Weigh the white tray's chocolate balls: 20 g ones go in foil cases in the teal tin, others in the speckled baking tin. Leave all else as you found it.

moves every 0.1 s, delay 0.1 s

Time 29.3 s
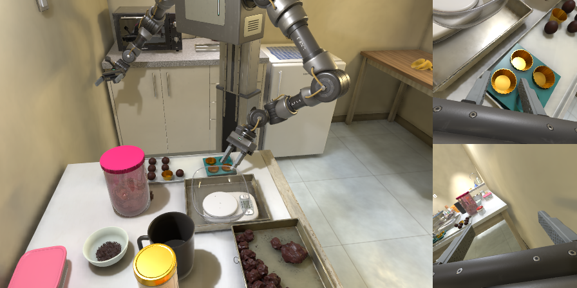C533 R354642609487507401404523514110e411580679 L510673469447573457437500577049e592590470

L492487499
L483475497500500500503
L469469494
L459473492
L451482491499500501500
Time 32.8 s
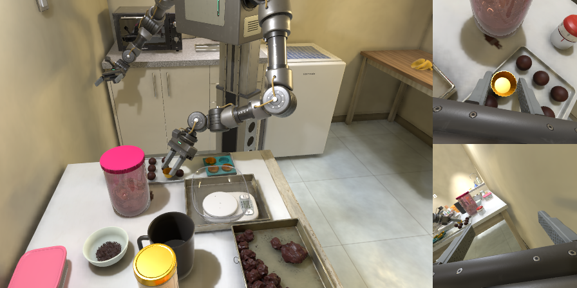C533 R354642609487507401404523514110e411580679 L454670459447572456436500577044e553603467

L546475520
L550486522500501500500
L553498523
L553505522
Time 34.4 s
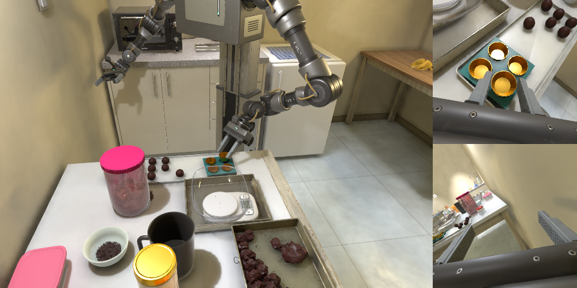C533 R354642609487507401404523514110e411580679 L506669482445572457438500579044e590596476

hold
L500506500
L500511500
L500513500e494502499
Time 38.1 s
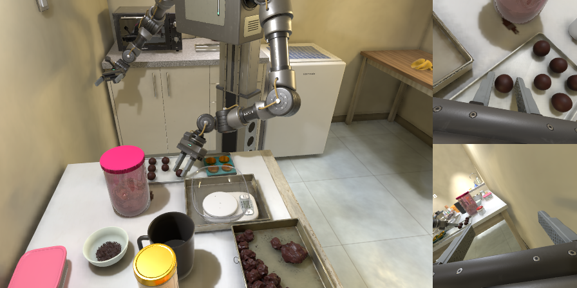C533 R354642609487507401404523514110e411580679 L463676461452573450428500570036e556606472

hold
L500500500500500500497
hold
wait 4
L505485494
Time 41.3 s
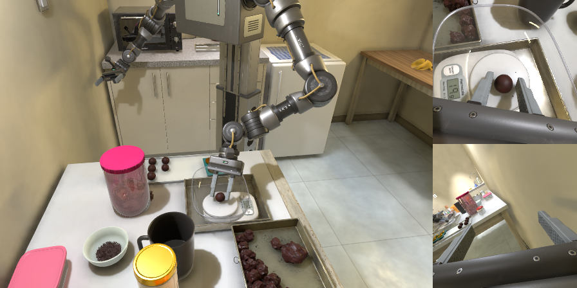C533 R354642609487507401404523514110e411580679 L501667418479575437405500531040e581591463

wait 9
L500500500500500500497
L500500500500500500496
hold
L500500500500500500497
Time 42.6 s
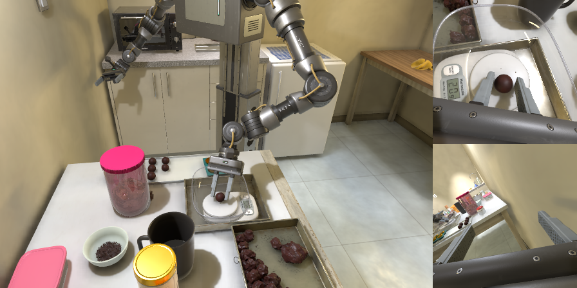C533 R354642609487507401404523514110e411580679 L501667418479575437405500531036e581591463

hold
L500500500500500500497
hold
hold
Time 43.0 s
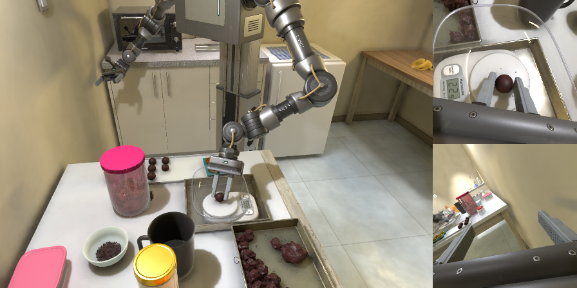C533 R354642609487507401404523514110e411580679 L501667418479575437405500531031e581591463

hold
hold
L499487510500504500500e509496500
L497475521500508500500
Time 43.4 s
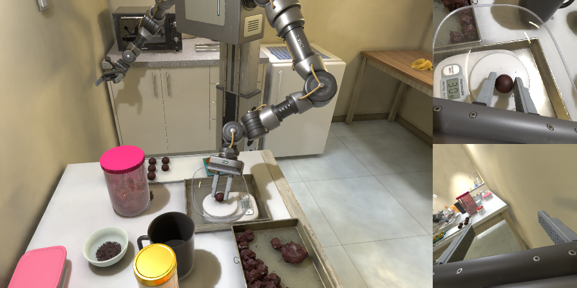C533 R354642609487507401404523514110e411580679 L501667418479575437405500531031e581591463

L495467536500514500500
L494468547500517500500
L494471554500519501500
L493473556499519501500
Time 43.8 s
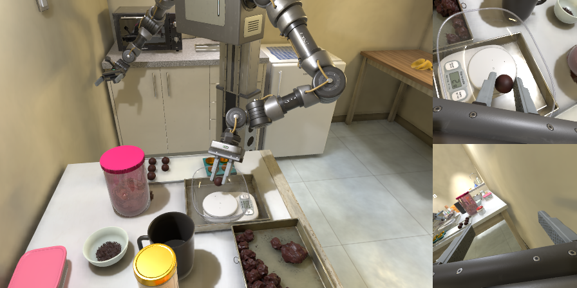C533 R354642610487507401404523514110e411580679 L499655432468575441412500548031e590585462

L492475557499519501500
L492481557500519500500
L493501553500518500500
L494523545500515500500
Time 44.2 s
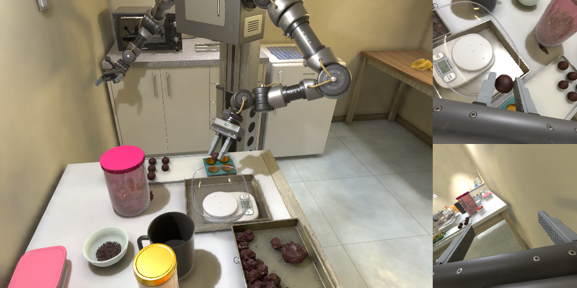C533 R354642610487507401404523514110e411580679 L497646453454574451427500568031e593586466

L496542533499511500500
L497548520499507501500
L499545511
L500536506501502500500
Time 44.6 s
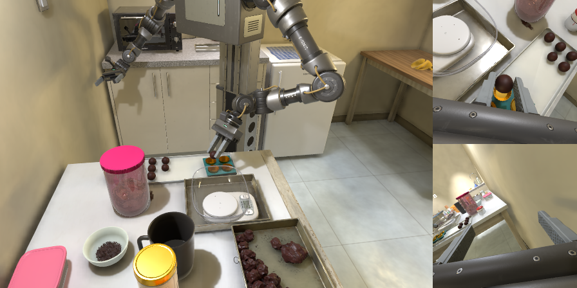C533 R354642610487507401404523514110e411580679 L495659464448574456436500577031e592592472

L500520503
L500508501
L500501501500500500500
hold
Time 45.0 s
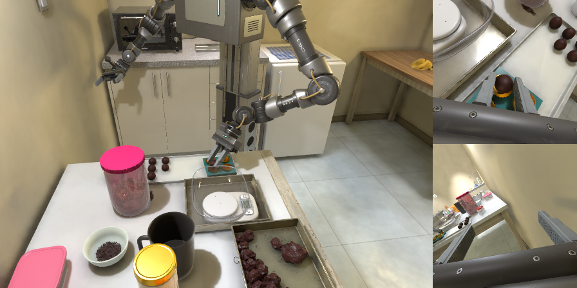C533 R354642609487507401404523514110e411580679 L495669466448574458437500578031e590595475

hold
hold
L500503499
L500507499
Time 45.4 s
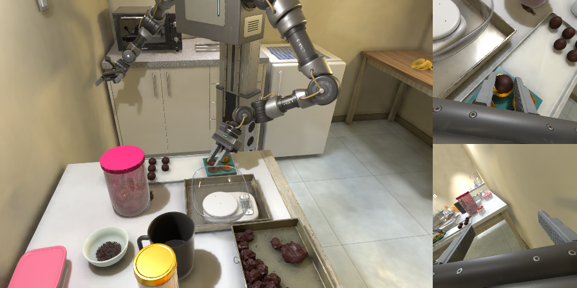C533 R354642609487507401404523514110e411580679 L495669466448574458437500578031e590595475

L500509499
L500508500500500500512
hold
hold
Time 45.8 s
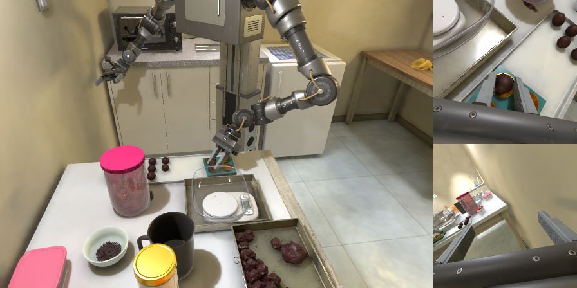C533 R354642609487507401404523514110e411580679 L495672466448574458437500578033e589596476

hold
L500500500
hold
hold
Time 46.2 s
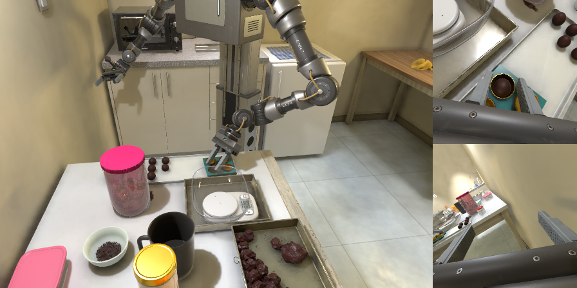C533 R354642609487507401404523514110e411580679 L495672466448574458437500578043e589596476

L485493505500501500500
L469487511499502501500
L451486517499503501500
L444492520499504500500
L439496521500504500500
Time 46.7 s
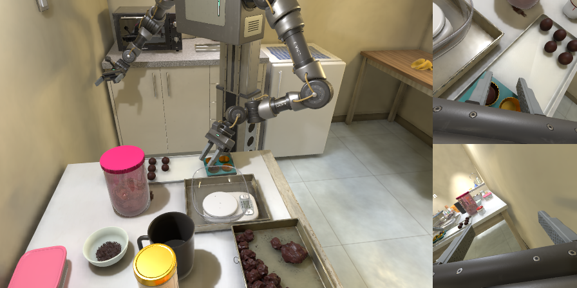C533 R354642609487507401404523514110e411580679 L483668470446573459439500580043e579604478

L439499522500504500500
L441501521500504501500
L444501520500504501500
L454501516500503501500
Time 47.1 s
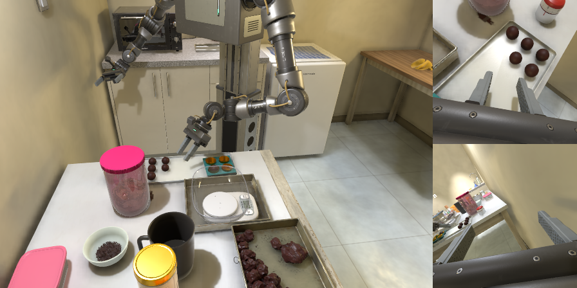C533 R354642609487507401404523514110e411580679 L460668478443573462444500583043e560612483

L464500513
L479500507500502500500
L492500503500501500500
hold
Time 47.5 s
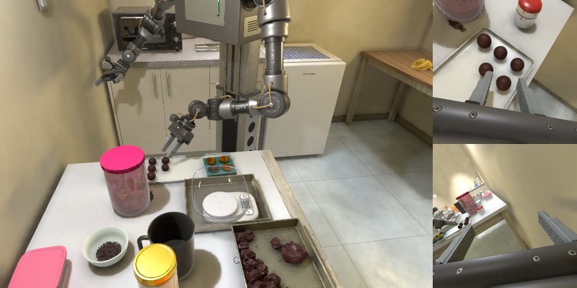C533 R354642610487507401404523514110e411580679 L447668483442573463446500584043e552614486

L501500500
hold
L499505500
L498514498
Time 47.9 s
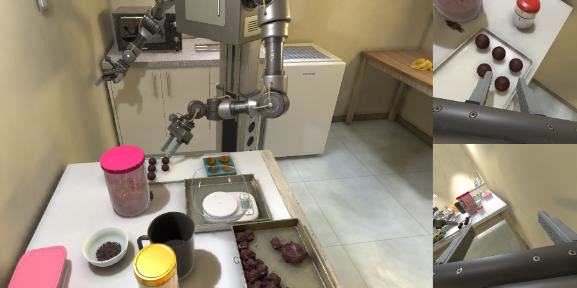C533 R354642609487507401404523514110e411580679 L447668483442572463446500584043e552614486

L497520497500500500497
L497519497
L498512499
L499506500500500500497
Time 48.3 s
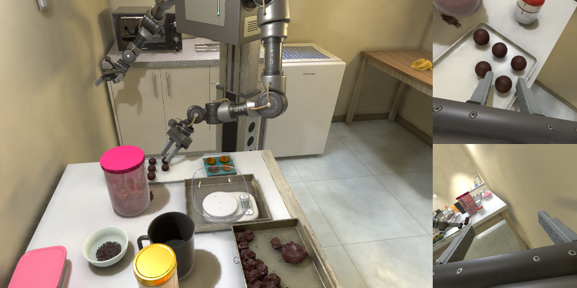C533 R354642609487507401404523514110e411580679 L446674482442572463446500584040e550615487

hold
L500500500500500500497
hold
L501500499500500500497
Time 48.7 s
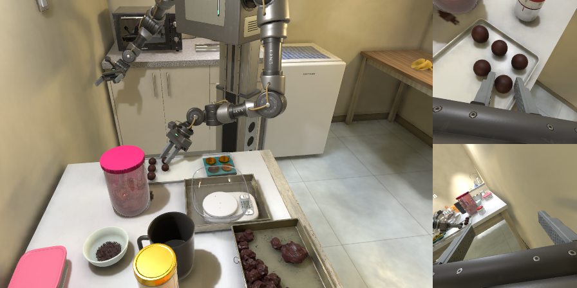C533 R354642610487507401404523514110e411580679 L446675482442572463446500584034e550615488

L501500499
hold
L500500500
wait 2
L505486494500499500500
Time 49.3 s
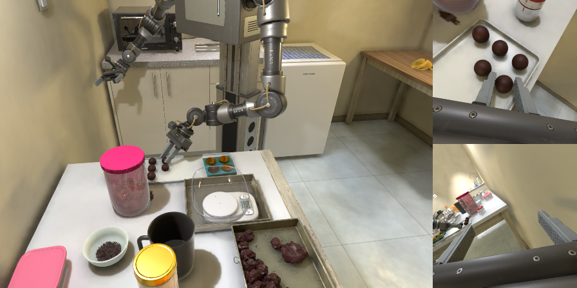C533 R354642609487507401404523514110e411580679 L446675482442572463446500584031e550615487

L511472487500497500500
L519460477500494500500
L524460471500491500500
L530463464500489500500
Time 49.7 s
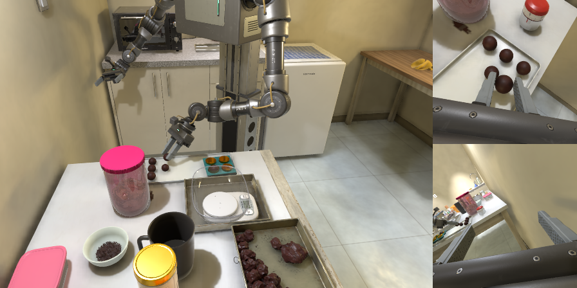C533 R354642610487507401404523514110e411580679 L450667478443572461443500582031e554613484

L533468461500487500500
L535474458500485500500
L536478457500484500500
L538482455499484500500
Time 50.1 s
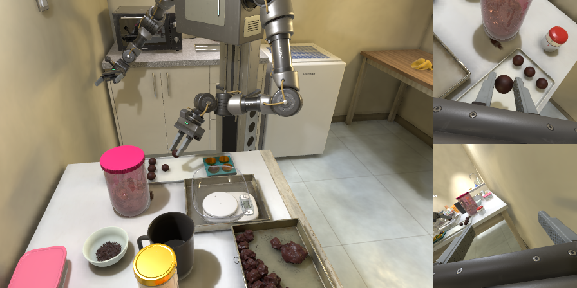C533 R354642609487507401404523514110e411580679 L462654463450573452431500572031e562608476

L539484455499483500500
L540489454500483500500
L540494453500483500500
L539504454500485499500e529491504
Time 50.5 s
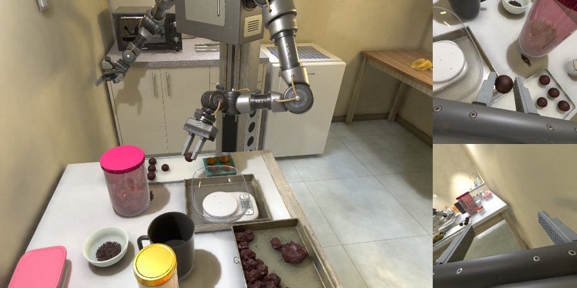C533 R354642609487507401404523514110e411580679 L476648447462572443417500555031e570603471

L538513456500487500500e526496511
L536524459500489500500e522499514
L533530463500490500500
L527532469500492500500
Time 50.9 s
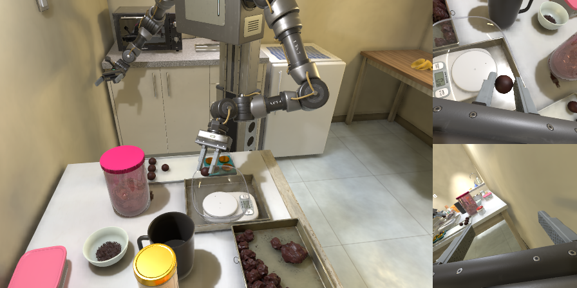C533 R354642610487507401404523514110e411580679 L492653428474573436407500538031e582600475

L522530475500494500500
L516525482
L512518488500498500500
L506509494
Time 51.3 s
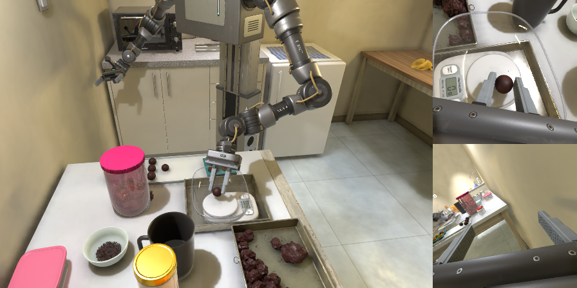C533 R354642609487507401404523514110e411580679 L500664419478573435405500531031e582601476

L502503498500499500509
hold
L500500500
hold
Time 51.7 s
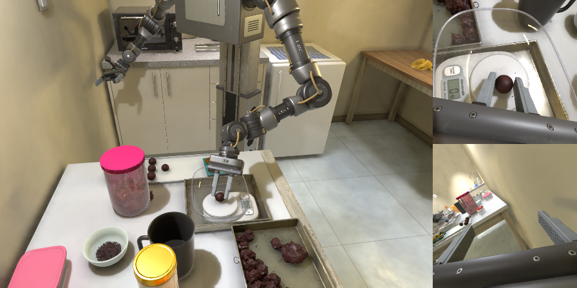C533 R354642609487507401404523514110e411580679 L501666418479573434405500530034e582601476

hold
hold
hold
hold
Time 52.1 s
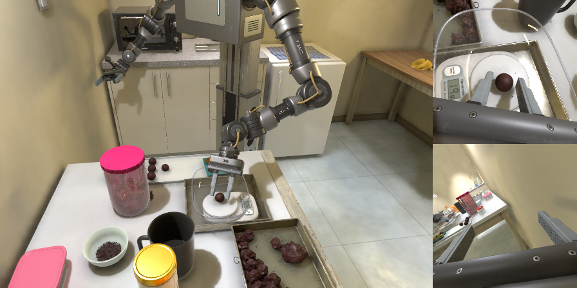C533 R354642609487507401404523514110e411580679 L501666418479573434405500530040e582601476

hold
hold
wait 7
L499501500500500500497
L499502500
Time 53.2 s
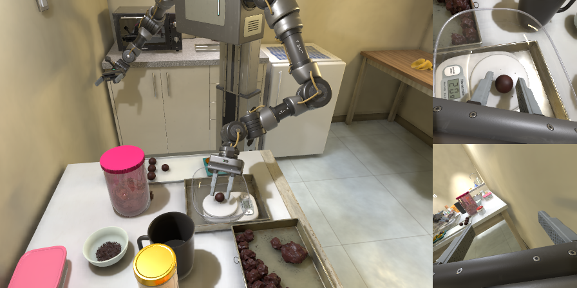C533 R354642609487507401404523514110e411580679 L501666418479573434405500530040e582601476

L499502500
L500501500500500500497
hold
L500500500500500500497
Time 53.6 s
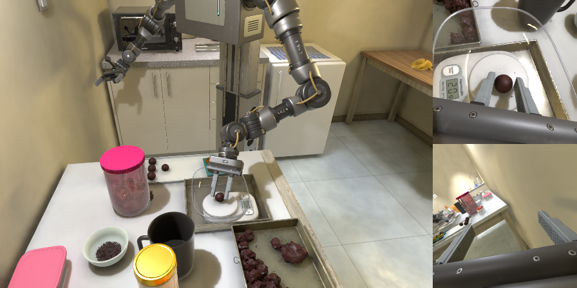C533 R354642609487507401404523514110e411580679 L501666418479573434405500530034e582601477

hold
L500500500500500500497
hold
hold
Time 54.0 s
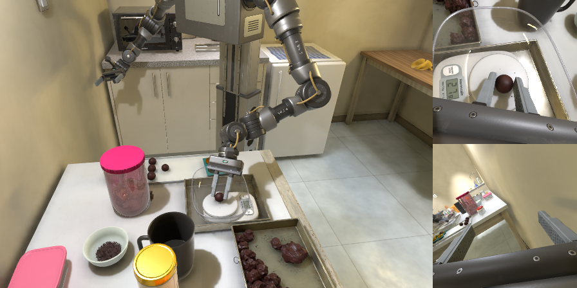C533 R354642609487507401404523514110e411580679 L501666418479573434405500530030e582601477

L499485508500503500496
L498469519500506500509
L496457532500510500500
L494458540500514500500e524484497
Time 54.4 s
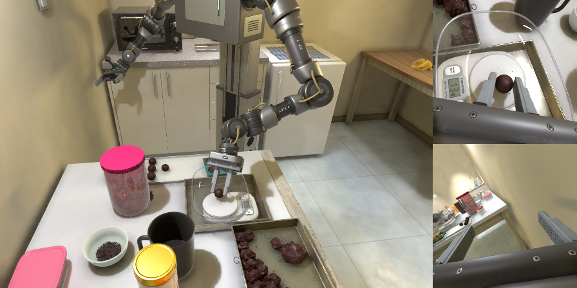C533 R354642609487507401404523514110e411580679 L500659422476573435406500535030e587597475

L493467545500518499500
L493477546500520499500
L493487546501522500500
L493494545501522500500
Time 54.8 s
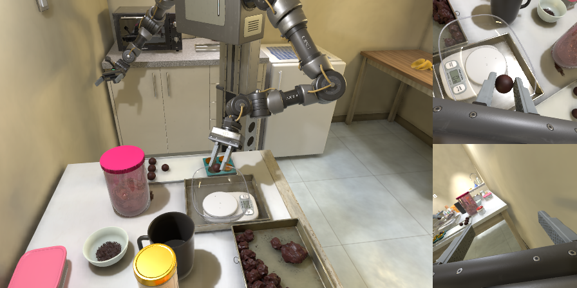C533 R354642610487507401404523514110e411580679 L498648437465573441415501552031e593593475

L493502546501522500500
L493509549501521500500
L493519551501520500500
L493529552500518500500
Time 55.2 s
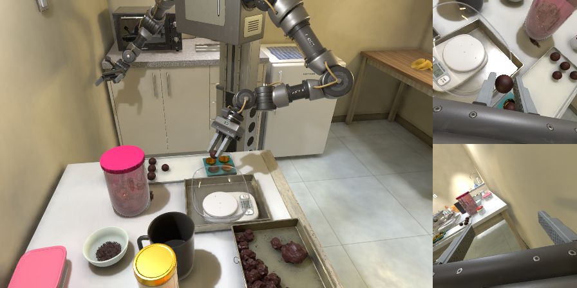C533 R354642609487507401404523514110e411580679 L495648457448574456435500576031e599591477

L494538548500515500500
L495540543500512500500
L496536533500509500500
L497529525500506500500
